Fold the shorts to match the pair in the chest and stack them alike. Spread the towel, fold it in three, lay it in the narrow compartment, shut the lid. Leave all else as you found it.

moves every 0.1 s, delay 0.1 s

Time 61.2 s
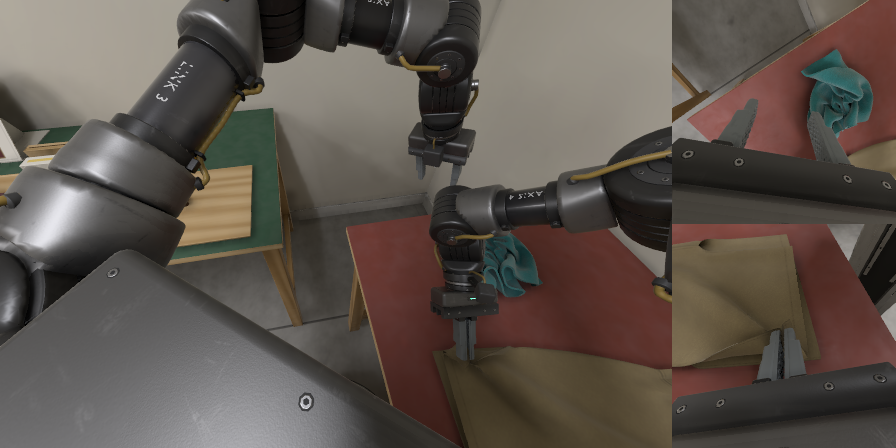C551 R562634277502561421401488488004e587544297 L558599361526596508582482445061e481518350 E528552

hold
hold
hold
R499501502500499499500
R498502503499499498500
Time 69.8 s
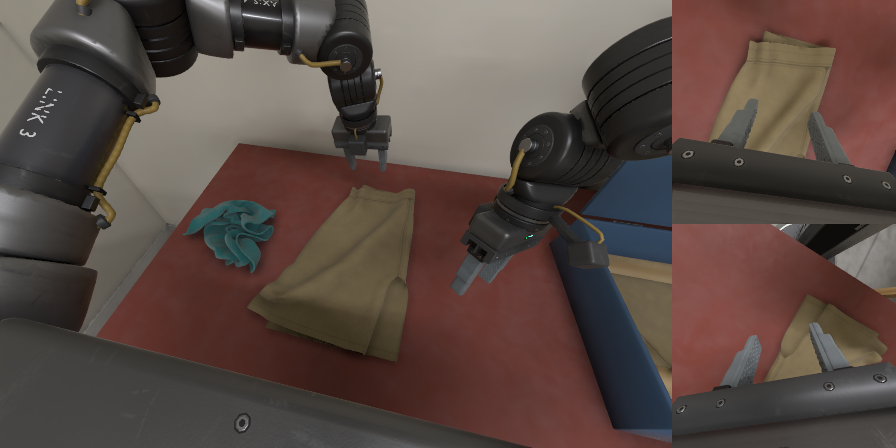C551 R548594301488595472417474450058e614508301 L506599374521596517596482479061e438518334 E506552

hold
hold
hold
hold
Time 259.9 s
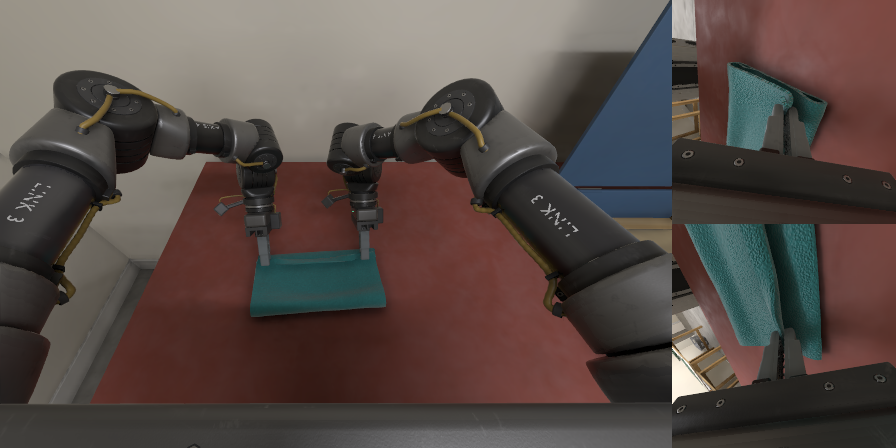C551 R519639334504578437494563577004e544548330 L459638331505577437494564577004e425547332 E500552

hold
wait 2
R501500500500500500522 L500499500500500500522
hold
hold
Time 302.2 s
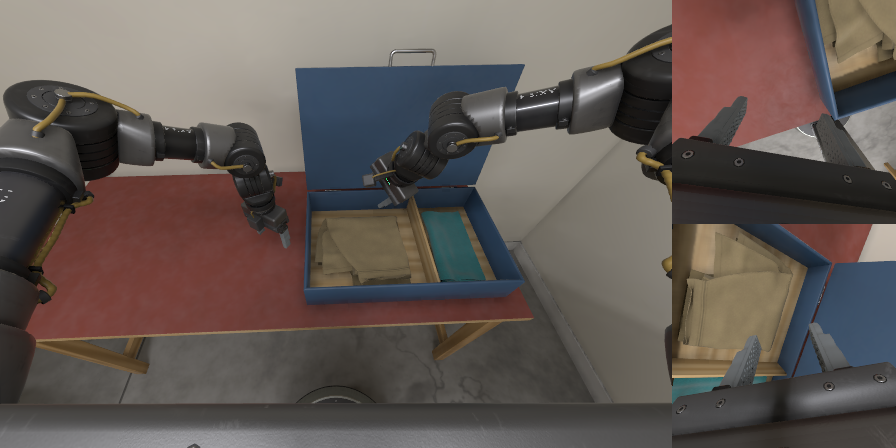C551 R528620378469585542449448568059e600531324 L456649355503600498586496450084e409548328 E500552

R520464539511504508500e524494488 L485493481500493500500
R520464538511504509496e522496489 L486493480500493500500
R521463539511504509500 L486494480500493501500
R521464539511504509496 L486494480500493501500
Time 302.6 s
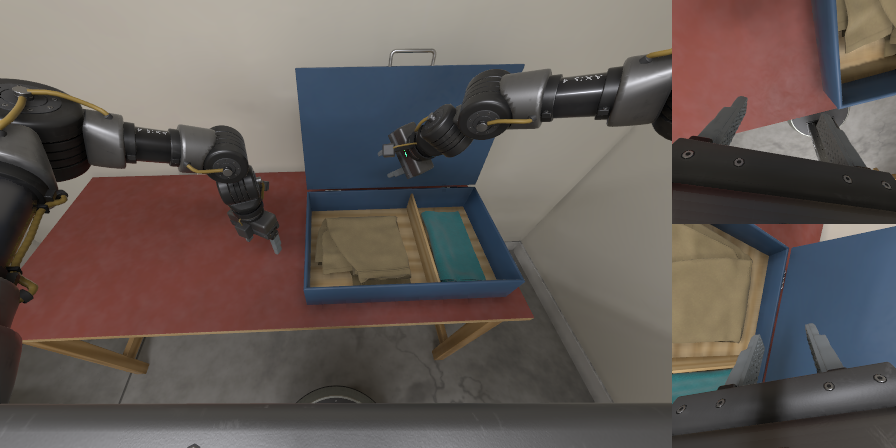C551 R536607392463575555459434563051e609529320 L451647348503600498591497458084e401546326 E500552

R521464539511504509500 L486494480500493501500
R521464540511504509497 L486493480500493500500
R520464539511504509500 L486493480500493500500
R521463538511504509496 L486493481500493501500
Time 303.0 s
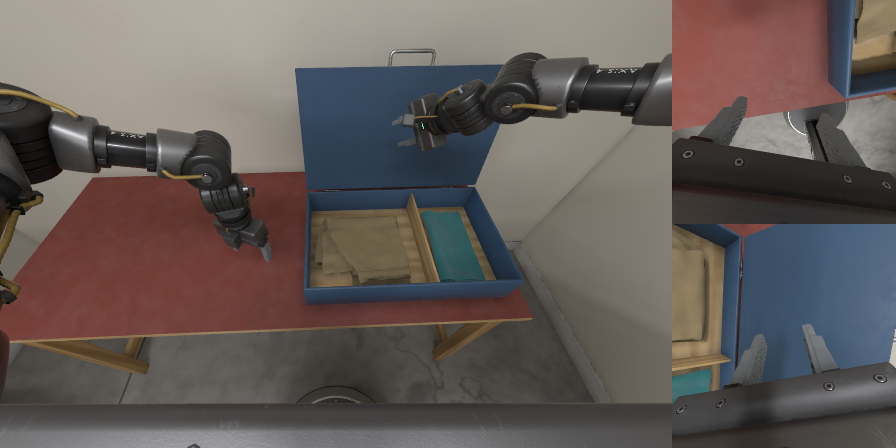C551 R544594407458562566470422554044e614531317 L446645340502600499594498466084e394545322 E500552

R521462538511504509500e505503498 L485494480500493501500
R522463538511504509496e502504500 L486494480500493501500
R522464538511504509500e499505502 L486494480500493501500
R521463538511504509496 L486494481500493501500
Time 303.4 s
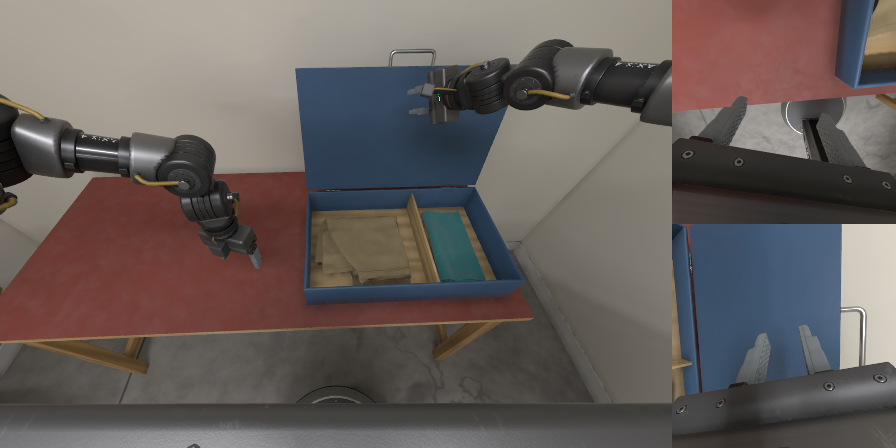C551 R552580422455547576482412544036e615532317 L440642333501600499597499475084e388543319 E500552

R521462539511504509500 L486493480500493500500
R521464537511504509500 L486494481500493500500
R518469531509504508500 L488495484500494500500e488495491
R513478522507503506500 L491496488500496501500e494495495
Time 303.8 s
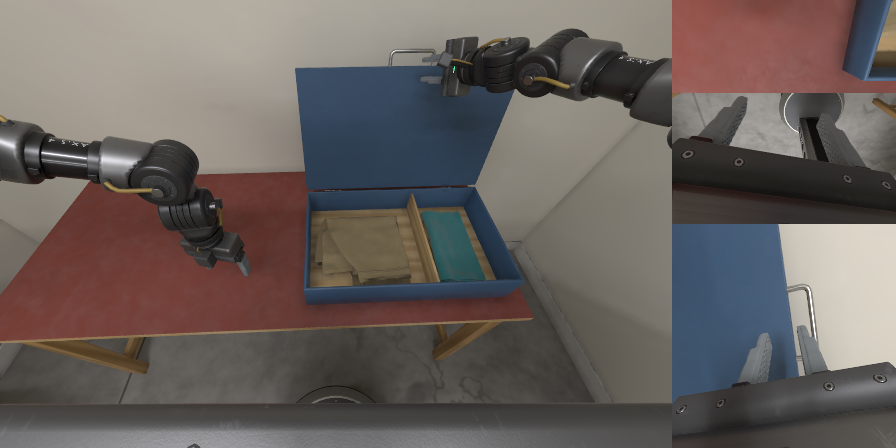C551 R560566436455531584495405532032e613536319 L435640326500600500599499484084e382542315 E500552

R507486513 L496497493e498496498
L499499496500499500500e499498499
L500500499e501498500
hold
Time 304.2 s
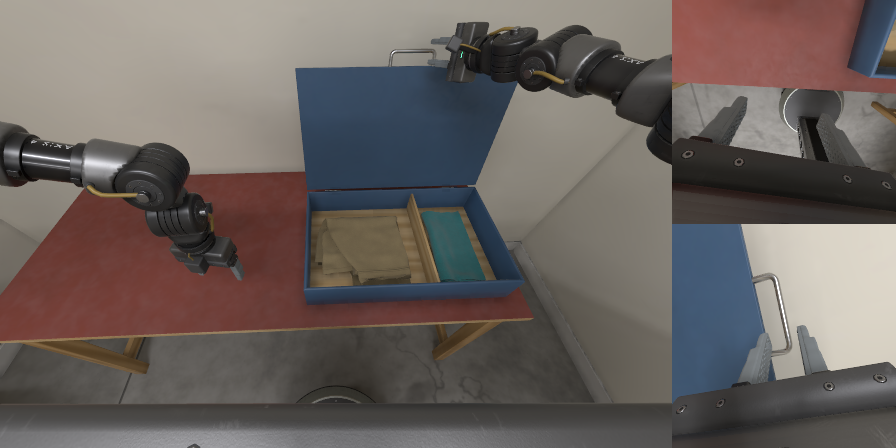C551 R563562441455526586499404528032e611536320 L433639323500600500599500487084e381541314 E500552

R500500499
hold
R500500501500500500497
R498501503
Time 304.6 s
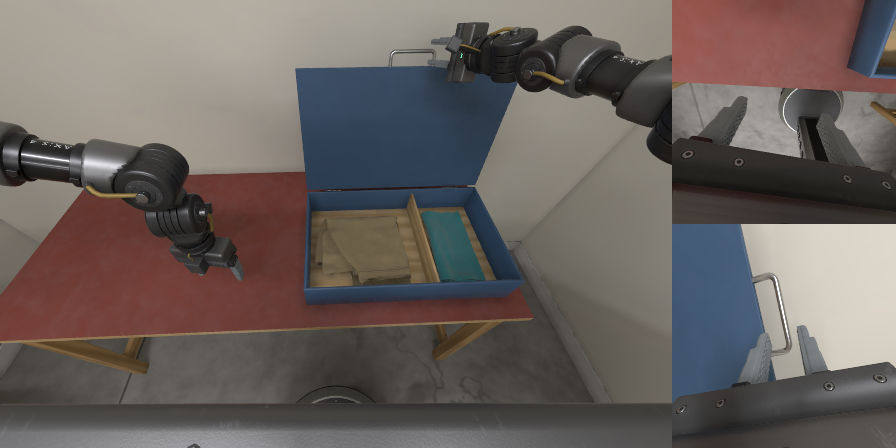C551 R563562440456525586499404528032e611536320 L433639323500600500599500487084e381541314 E500552

R496501504
R494501504501500500497
R495500505
R496501505
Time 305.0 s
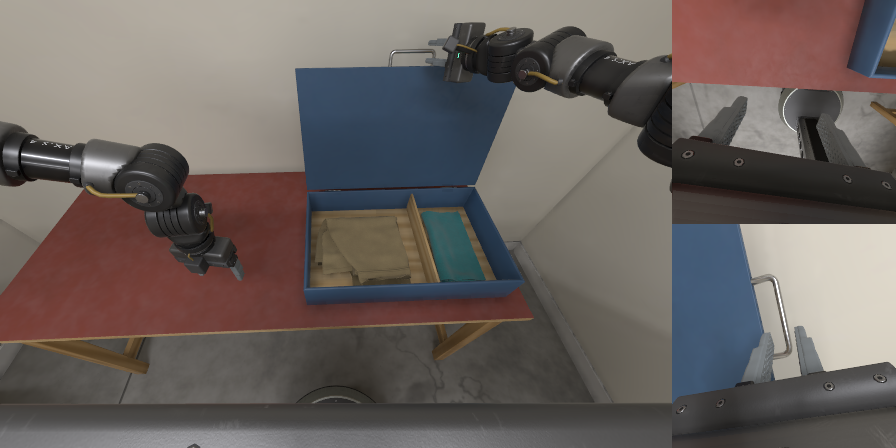C551 R561562442455525586499404527026e609537322 L433639323500600500599500487084e381541314 E500552

R496501505
R496502505
R495502505
R496502505
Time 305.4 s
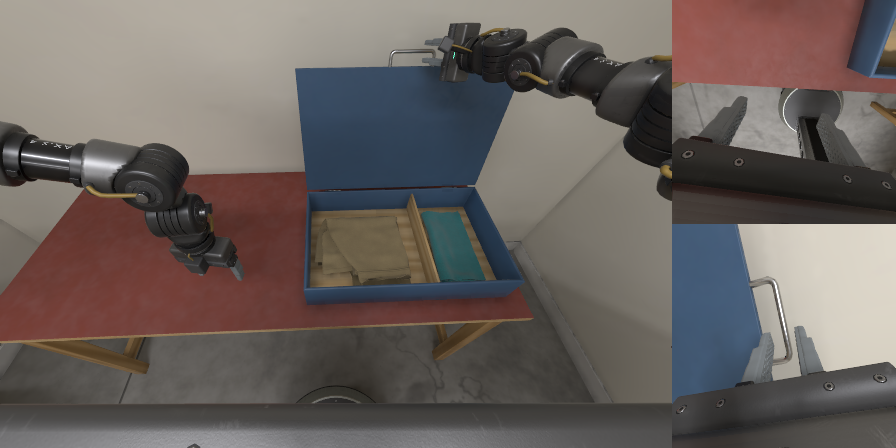C551 R559563444455525586499404527026e606538323 L433639323500600500599500487084e381541314 E500552

R496501505
R497501505
R497501505
R497501505
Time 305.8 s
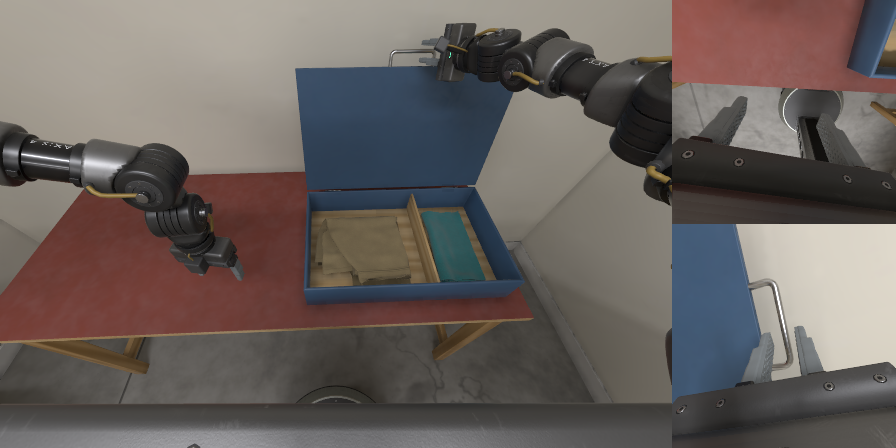C551 R558564446455525586499404527026e603539325 L433639323500600500599500487084e381541314 E500552

R496501505
R496501505
R497502505
R497502505
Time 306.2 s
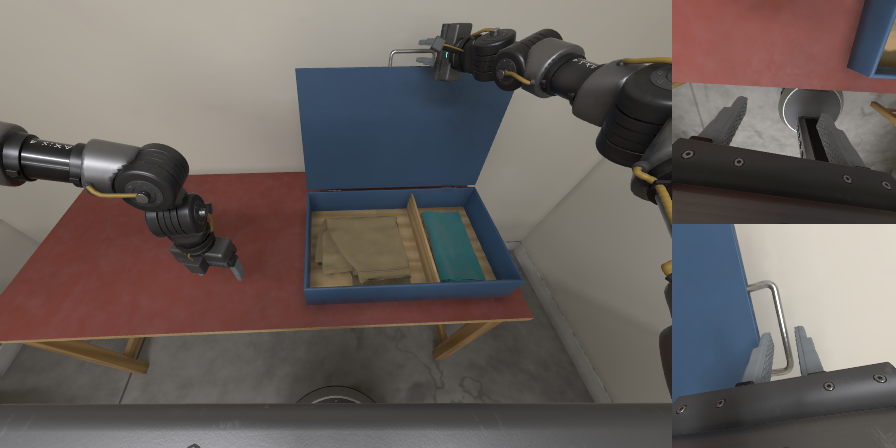C551 R557564448455525586499404527026e600540326 L433639323500600500599500487084e381541314 E500552

R497502505
R497501505
R497501506
R496501506
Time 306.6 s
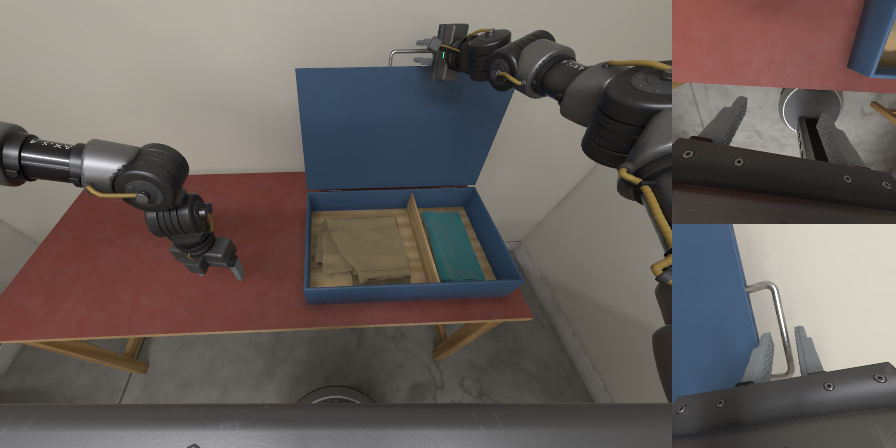C551 R556565450456525586499404527026e596542327 L433639323500600500599500487084e381541314 E500552

R496502505
R498501505
R498502506
R497501506
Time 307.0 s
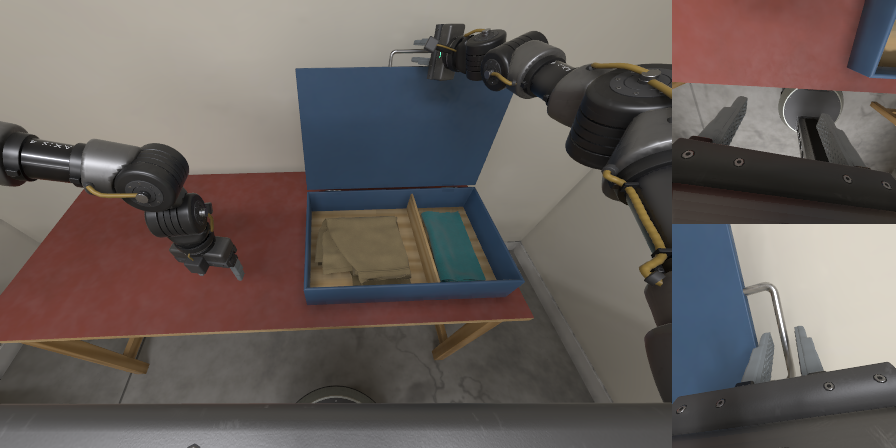C551 R554565452455525586499404527026e592543329 L433639323500600500599500487084e381541314 E500552

R497502506
R496501506
R498501506
R497501506
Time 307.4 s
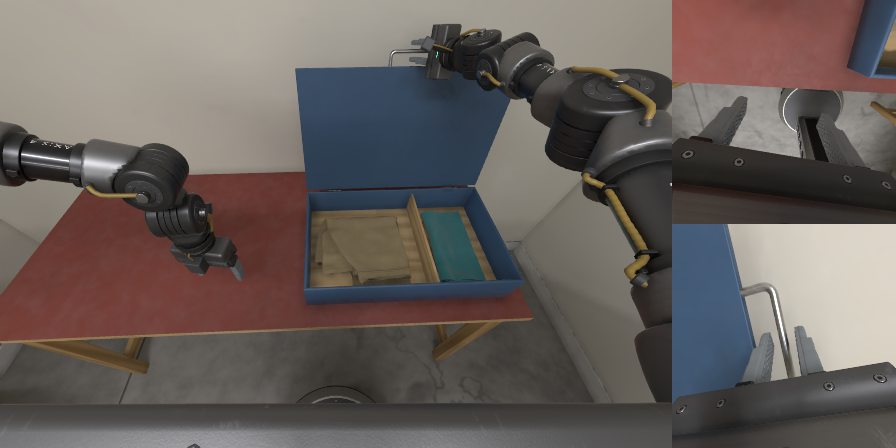C551 R553566455455525586499404527026e586545330 L433639323500600500599500487084e381541314 E500552

R498502505
hold
hold
hold
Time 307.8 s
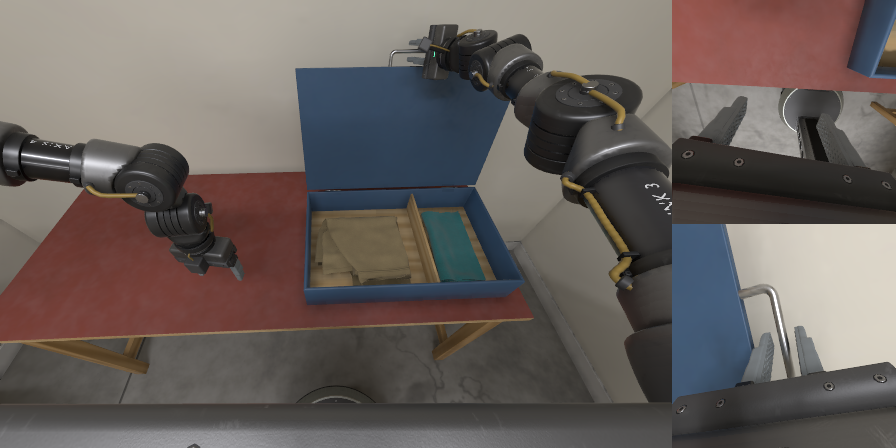C551 R553567456455525586499404527026e582547331 L434639323500600500599500487084e381541314 E500552

R500500503500500500495
R499500504
R497501504500500500495
hold
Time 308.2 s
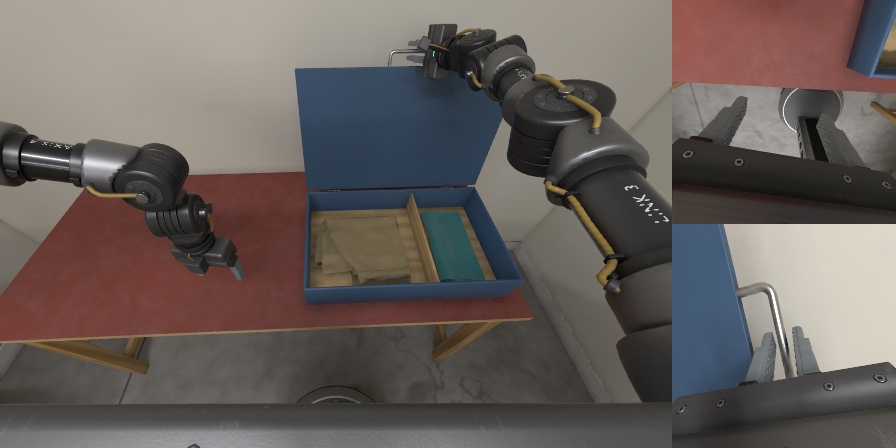C551 R552567457455525586499404527017e574550332 L433639323500600500599500487084e381541314 E500552

R500500500500501500496
hold
R503499499
hold
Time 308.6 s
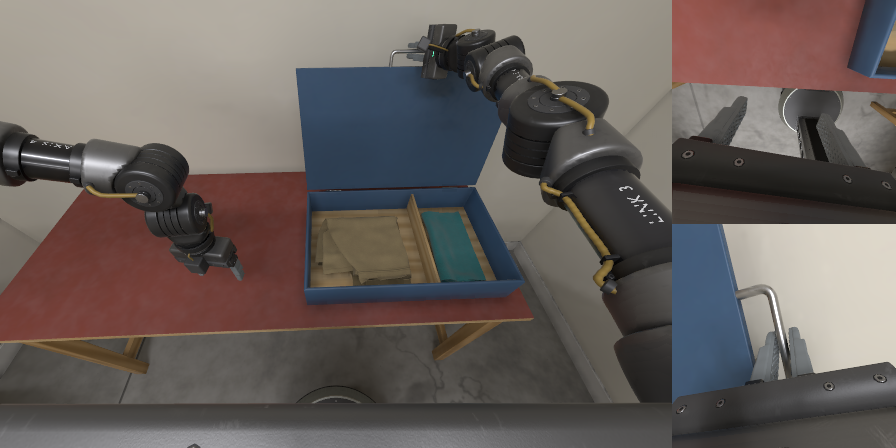C551 R552567457456525586499404527013e575549332 L433639323500600500599500487084e381541314 E500552

hold
hold
R499499500500500500496
hold
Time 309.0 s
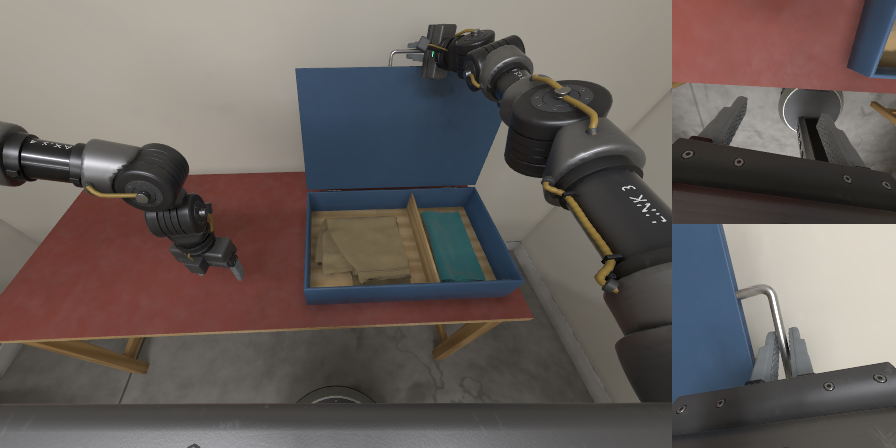C551 R552567457456525586499404528010e576549332 L434639323500600500599500487084e381541314 E500552

R501498500500500500497
R501498500
R501498500500500500497
hold
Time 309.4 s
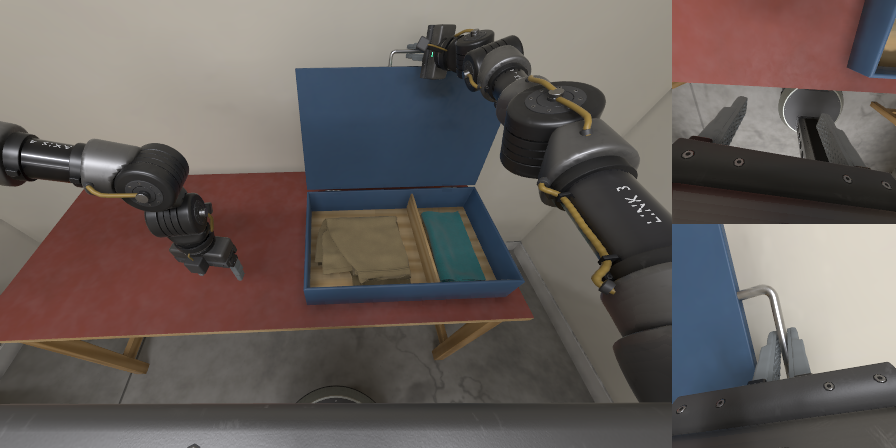C551 R552567457456525586499404528010e574550332 L434639323500600500599500487084e381541314 E500552

hold
hold
R503499497
R503497492501499499500
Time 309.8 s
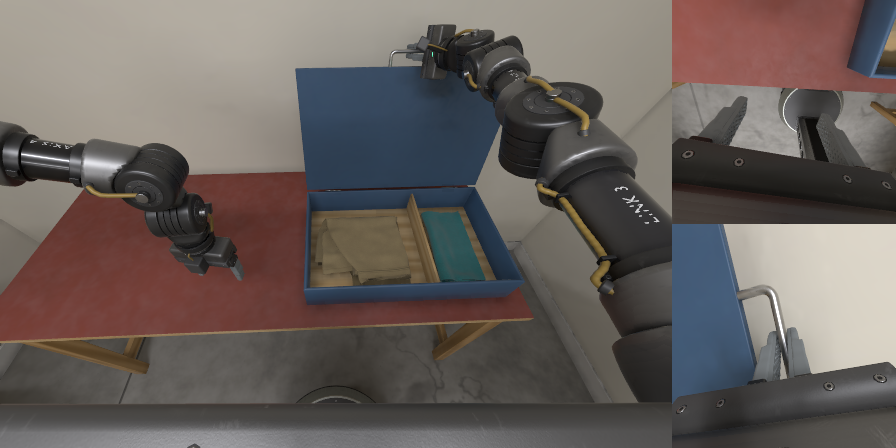C551 R552567457456525586499404528010e575549332 L434639323500600500599500487084e381541314 E500552

R503495484
R503494477
R503494471501499499500
R503495469
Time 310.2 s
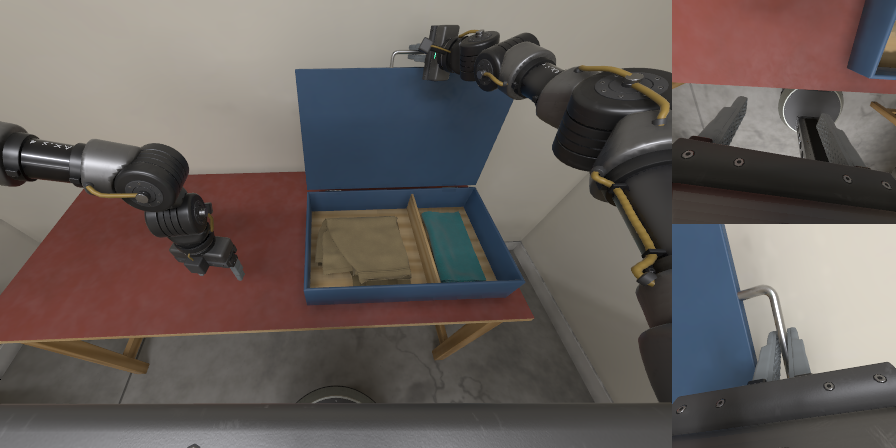C551 R552566450455525586499404527010e594543328 L433639323500600500599500487084e381541314 E500552

R503495468501500499500
R503497469501500499500
R503498469
R504499469501500499500
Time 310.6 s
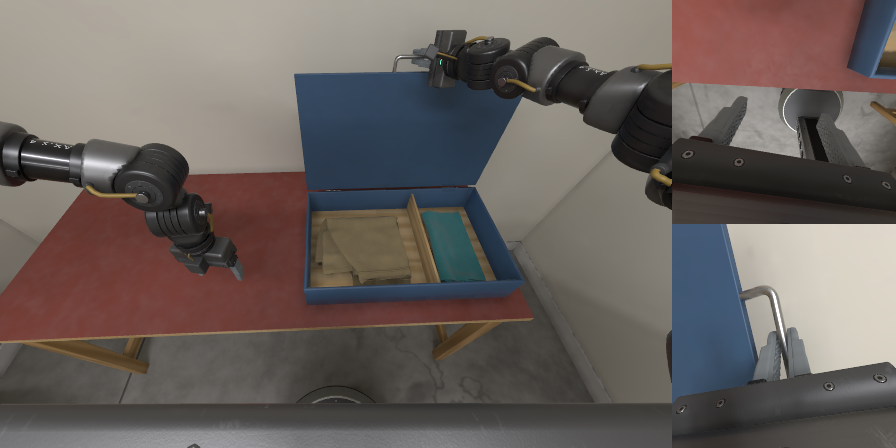C551 R553565440455523587499403525010e609540322 L434639323500600500599500487084e381541314 E500552

R504500468
R504501469
R504502469500500499500
R504502470
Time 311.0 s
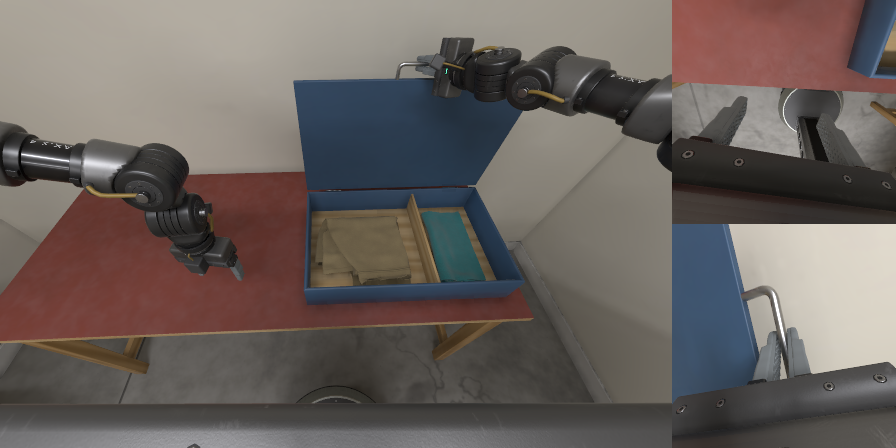C551 R553565429456522587499403524010e619540316 L434639323500600500599500487084e381541314 E500552

R504503470501500499500
R504504471
R504505470
R504507471500500499500
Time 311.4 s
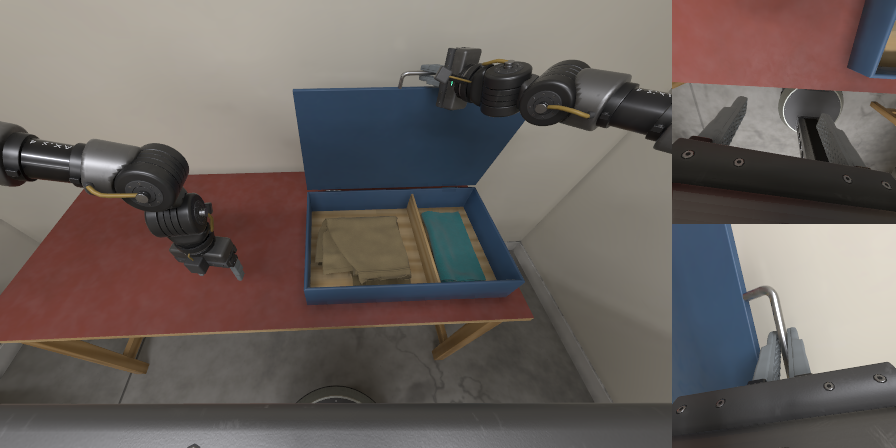C551 R554566418455521587499403523010e626541310 L434639323500600500599500487084e381541314 E500552

R504508471
R504508471500500499500
R504510471500500499500
R504510472
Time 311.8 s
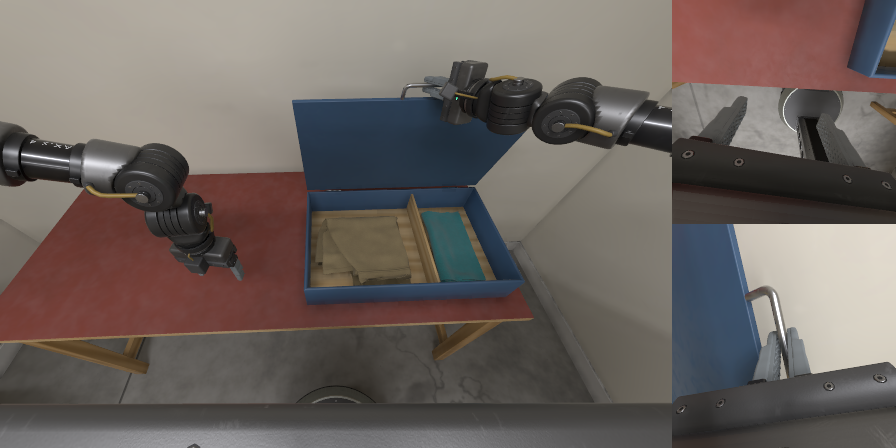C551 R554569407455520587499402522010e633543305 L434639323500600500599500487084e381541314 E500552

R504511472500500499500
R504512473500500499500e512503487
R504512475
R504512479
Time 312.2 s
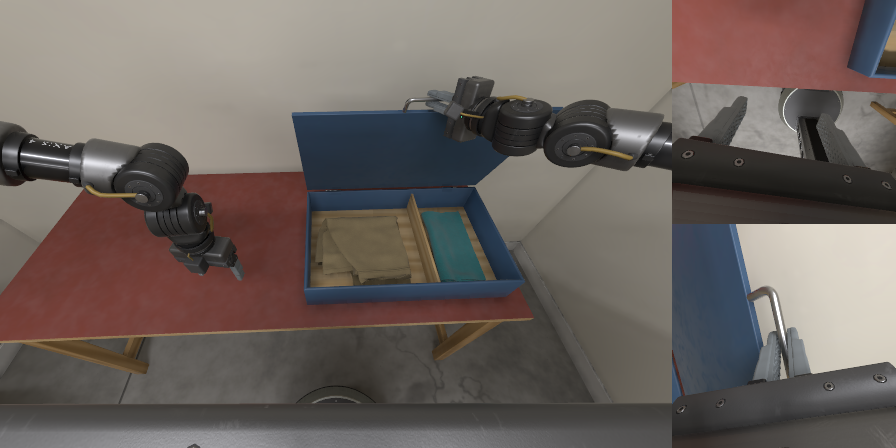C551 R555571397455519587499402521010e638544301 L434638323500600500599500487084e381540314 E500552

R504510484
R504509488500500499500
hold
R503505498
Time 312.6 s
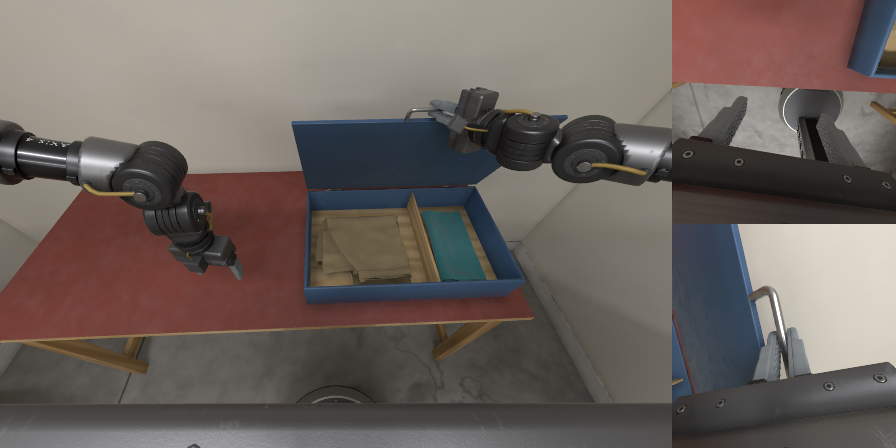C551 R555573392455518587499402520010e640546298 L434638324500600500599500487084e381540314 E500552

R503503501499501499500
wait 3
R504507498
R505510494499501498500
R505514488
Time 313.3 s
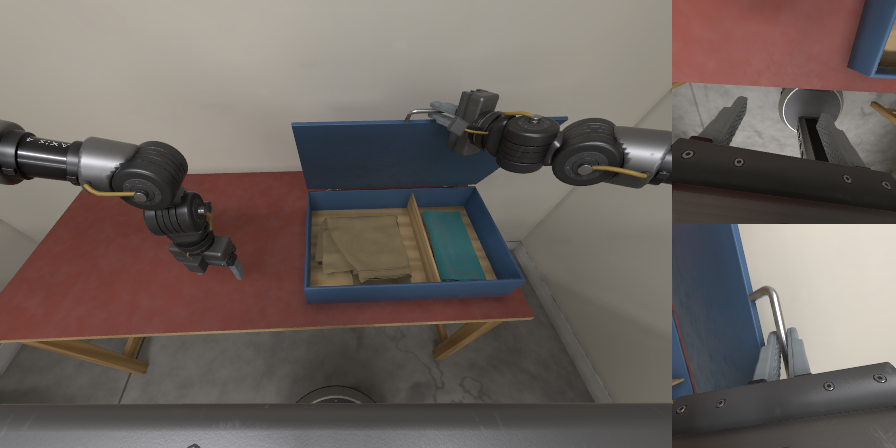C551 R555574391455518587500402520010e641546297 L434638323500600500599500487084e381540314 E500552

R505516485
R505518481
R505520480
R505521479
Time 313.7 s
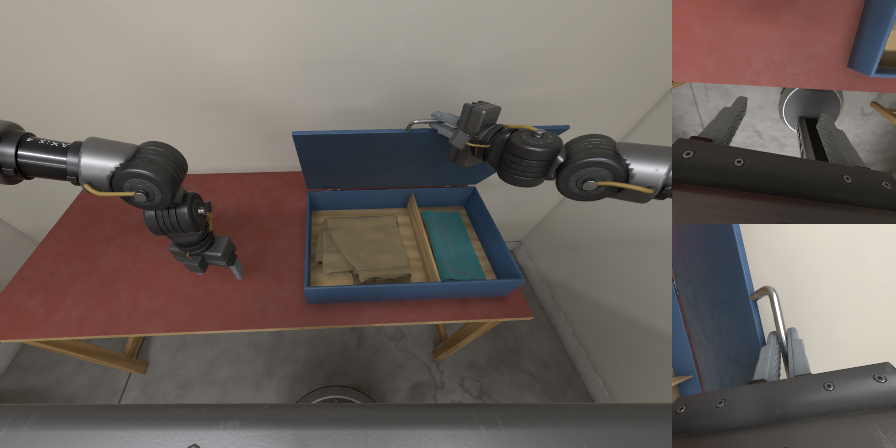C551 R555577384455518587499402520010e643549294 L434638324500600500599500487084e381540315 E500552

R505522479499501498500e506509491
R505522479500501498500
R505523480
R505523481
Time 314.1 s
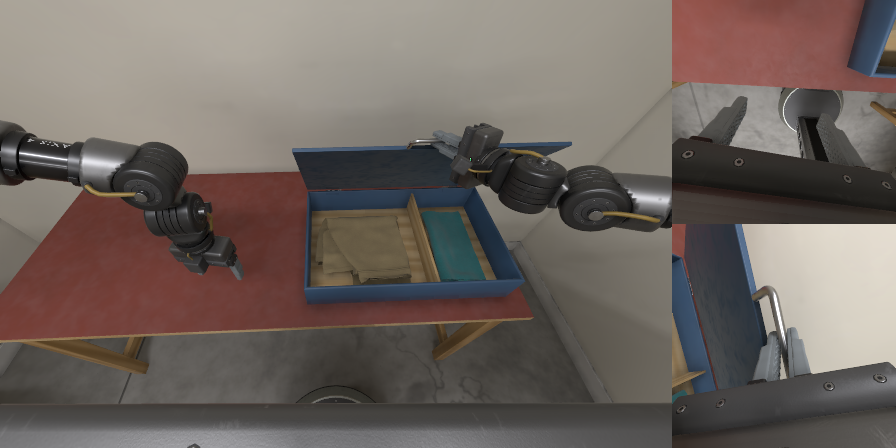C551 R556584375455518588499402519010e646555290 L434639324500600500599500487084e382541315 E500552

R505524481
R505524482
R505525482500501499500
R505525483
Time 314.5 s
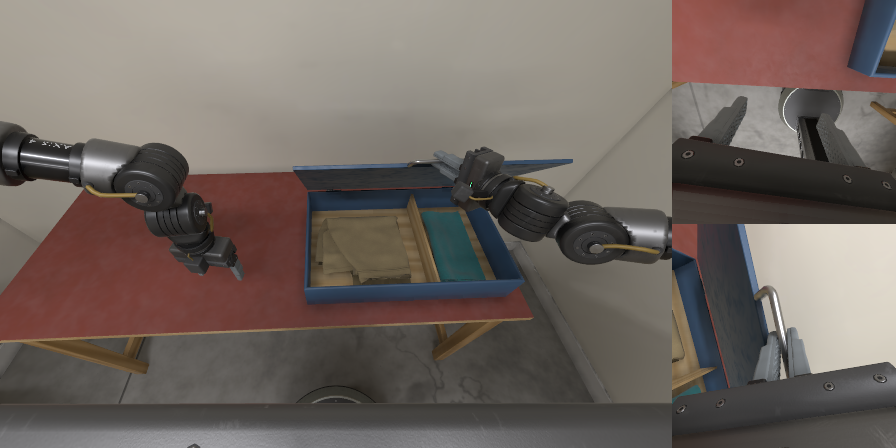C551 R556590367455517588499402519010e648562286 L434639324500600500599500487084e382540315 E500552

R505526483
R504525485
R504526485
R504526485500500498500e498517495
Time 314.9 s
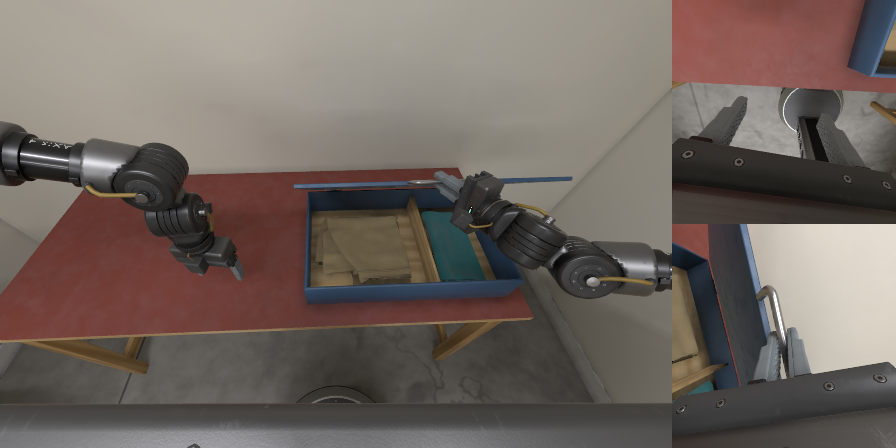C551 R557597359455516588500402518010e648569283 L434639324500600500599500487084e381540315 E500552

R504527486
R504527487
R504528487500501499500
R504528488
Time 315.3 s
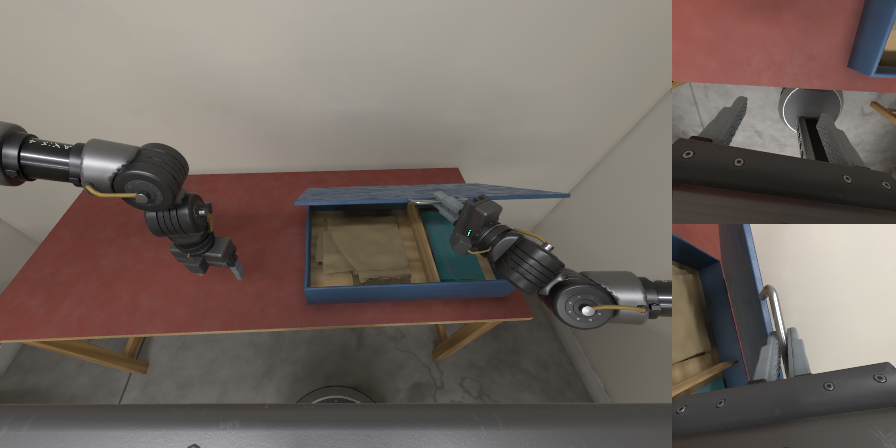C551 R557606352455516588499402517010e647576280 L434639324500600500599500487084e382541315 E500552

R504527489
R504527490
R504528490500501498500
R504528490
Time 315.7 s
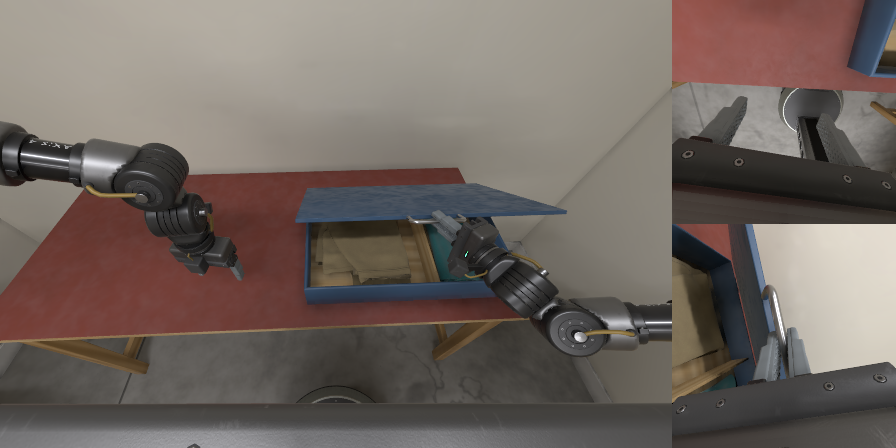C551 R557615345455515588500401517010e646583277 L434639324500600500599500487084e381541315 E500552

R504528491501501499500e494517497
R503527492
R503524494
R503519497
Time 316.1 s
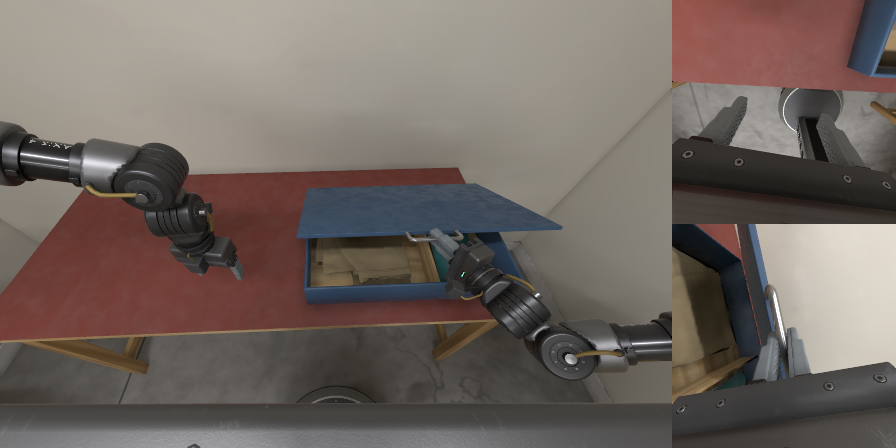C551 R558624340455514588500401515010e644589275 L434639324500600500599500487084e381540315 E500552

R503515499
hold
R503505504
hold
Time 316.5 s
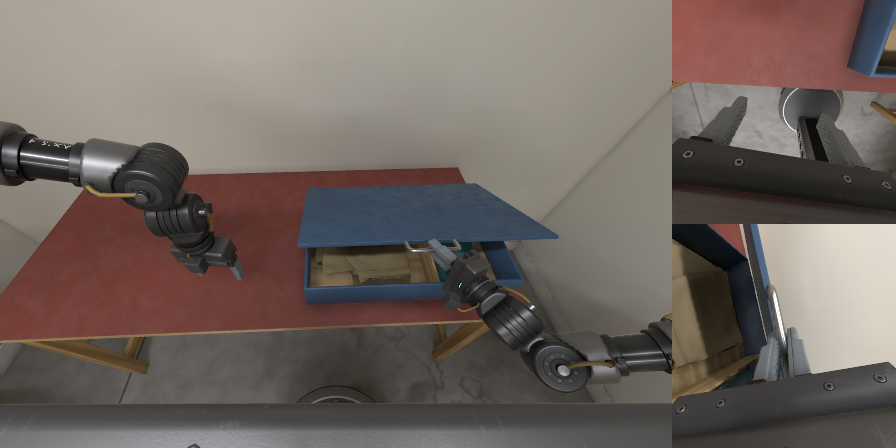C551 R558628338455514588499401515010e643592274 L434639324500600500599500487084e381540315 E500552

hold
hold
R502503504501501499500
R502505503
R502510500
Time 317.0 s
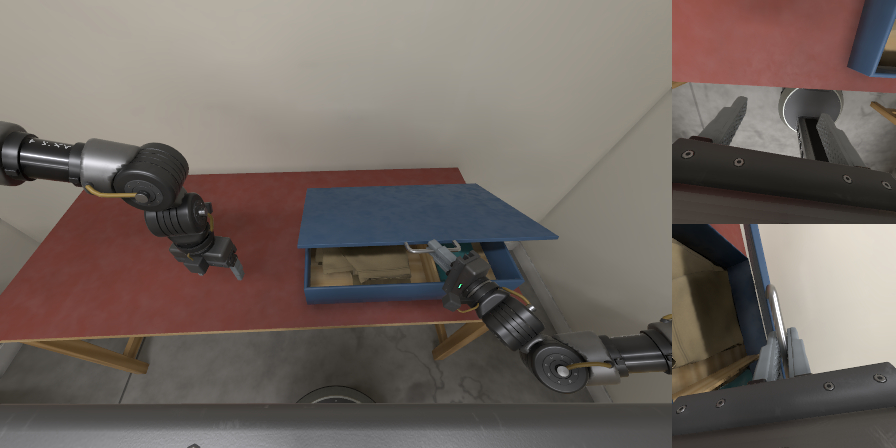C551 R558629338455514588499401515010e643593274 L434639324500600500599500487084e381540315 E500552

R502514499
R502519497501501499500
R502521496
R502523496
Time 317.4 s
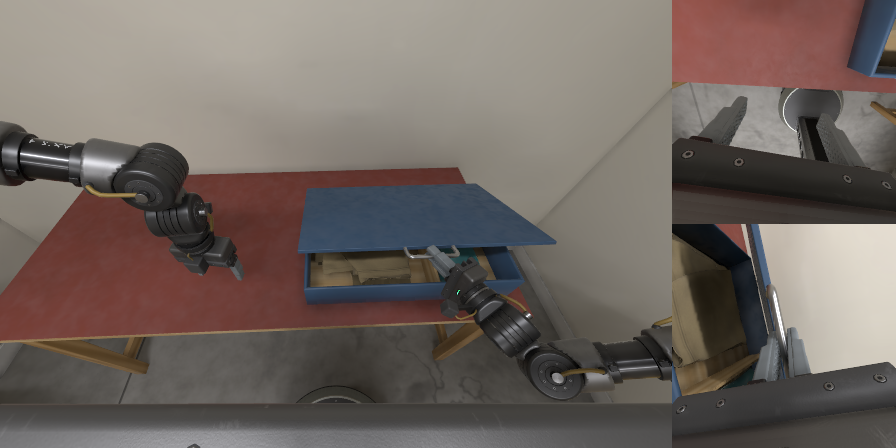C551 R558634336456513589499401514010e641596273 L434639324500600500599500487084e381540315 E500552

R502523496e492511500
R502523497501501499500e492512499
R502523497e493513495
R502523497e495514489
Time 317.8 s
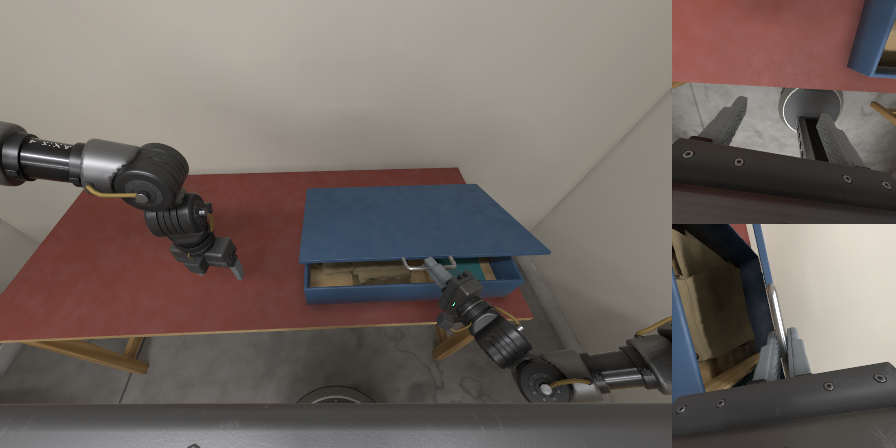C551 R558642333456512589499401513010e639601271 L434639324500600500599500487084e381541315 E500552

R502523498
R502523498
R502523498501501499500
R502522499
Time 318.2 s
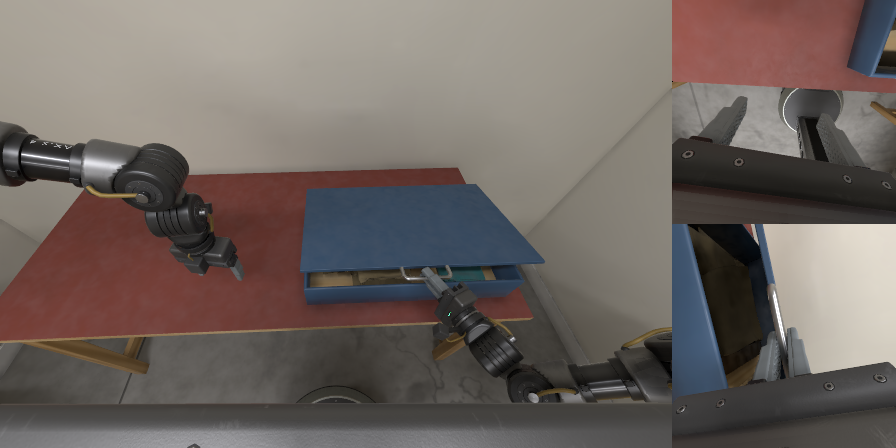C551 R558651330456512589499401513010e636607268 L433639324500600500599500487084e381541315 E500552

R502522499
R502522500
R502523500
R502521500e492513490
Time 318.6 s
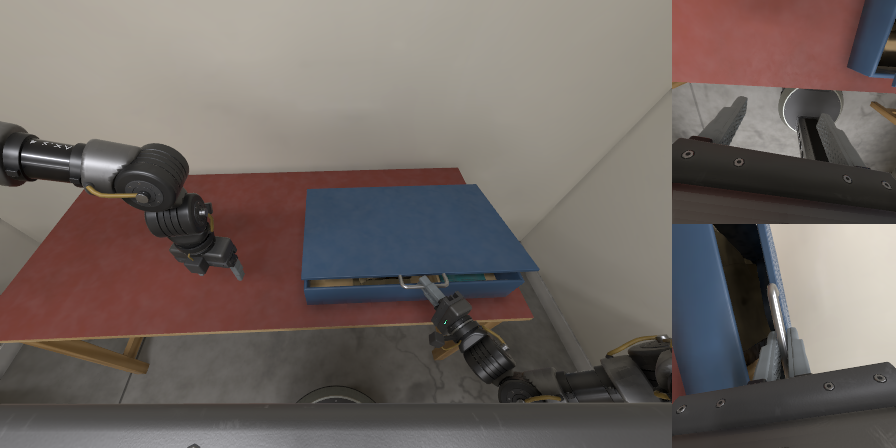C551 R558659329456511589499401512010e632611266 L433639324500600500599500487084e381541315 E500552

R502519501501501499500
R502515501
R502511502
R502506502
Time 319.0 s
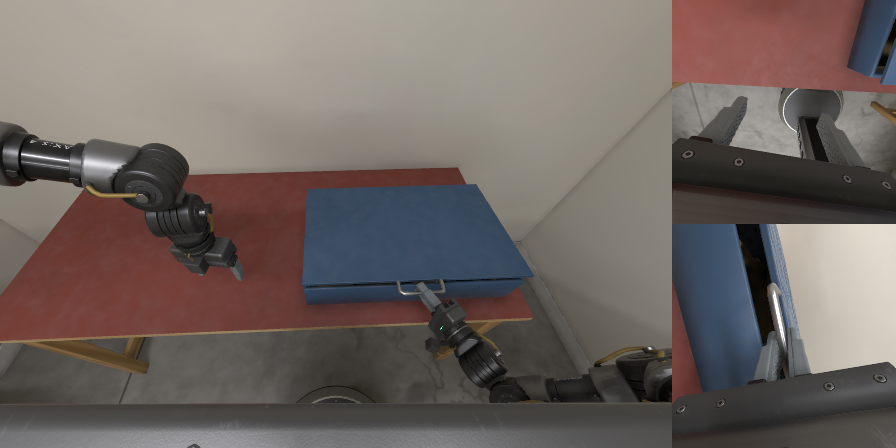C551 R558666328456510589499401511010e629615263 L434639324500600500599500487084e381541315 E500552

hold
hold
hold
R502500502
R502503502
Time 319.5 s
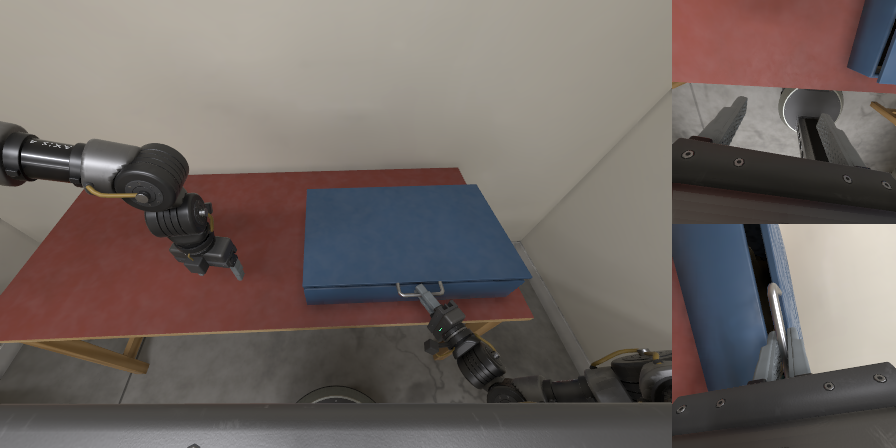C551 R558667328456510589499401511010e629616263 L433639323500600500599500487084e381541314 E500552

R502505502
R502506502
R502506502
R502506502
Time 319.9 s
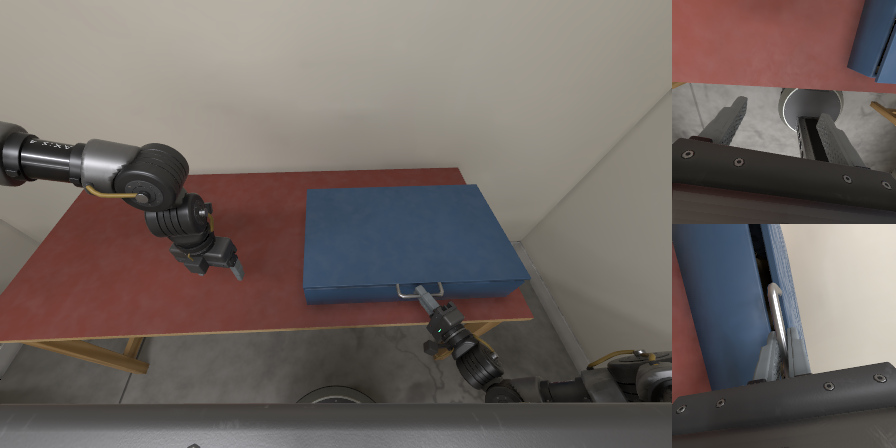C551 R558670328456510589499401511010e628617263 L434639323500600500599500487084e381541314 E500552

R502506501
R502506501
R502505501
R502504501
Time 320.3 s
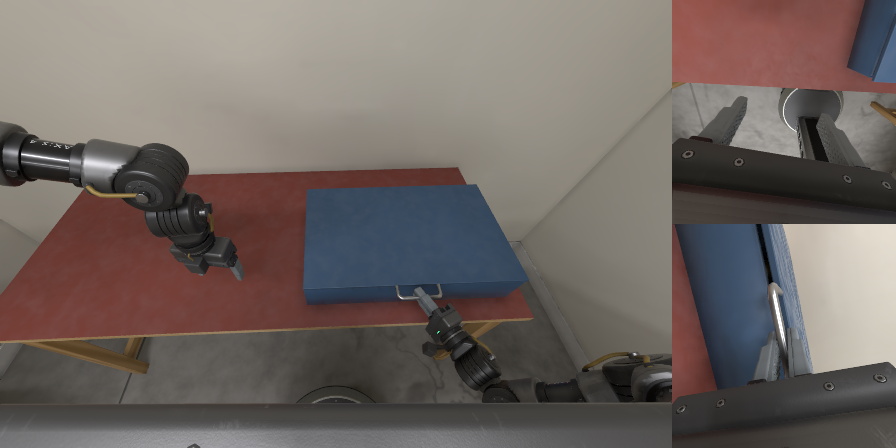C551 R558672327456510589499401511010e627618262 L433639323500600500599500487084e381541314 E500552

R502503501
R502503501
R502503501
R502504501
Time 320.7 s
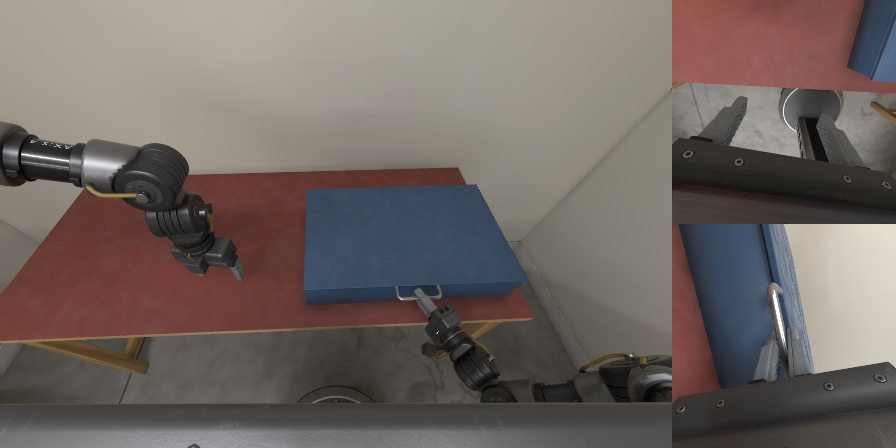C551 R558673328456510589499401511010e626619262 L434639323500600500599500487084e381541315 E500552

R502505501
R501500501500500500500
hold
hold
